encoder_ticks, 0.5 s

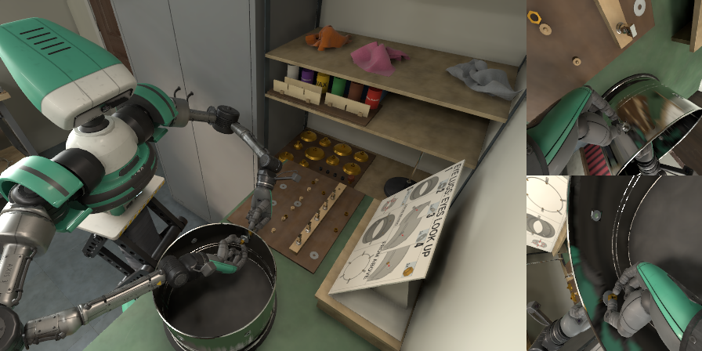R joints 79 66 -101 123 62 -14 148, 448 -43 115, 16 99 -1, 59 -10 -80, 2, tips 18 33 107, 18 57 108, 6 45 63, -10 43 56, -22 42 50. L joints 55 48 -62 98 110 -58 106, 461 12 115, -17 -99 0, -21 4 98, 0, tips 15 -39 124, 16 -53 125, 7 -45 62, -10 -42 56, -22 -42 51. Torso joints 345. Base. Camera 660 -491 833, -23 70 -68, 95 31 0
2950,2803,900,3445,2759,1894,3736,2,18,33,107,18,57,108,6,45,63,-10,43,56,-22,42,50,2679,2590,1344,3168,3299,1389,3256,0,15,-39,124,16,-53,125,7,-45,62,-10,-42,56,-22,-42,51,345,0,0,2048

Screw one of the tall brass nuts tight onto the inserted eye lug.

2931,2791,918,3440,2728,1887,3764,0,18,39,104,20,50,103,6,45,63,-10,43,56,-21,41,51,2679,2590,1345,3168,3300,1390,3255,0,16,-52,119,18,-41,121,7,-44,63,-11,-43,56,-21,-42,51,345,0,0,2048
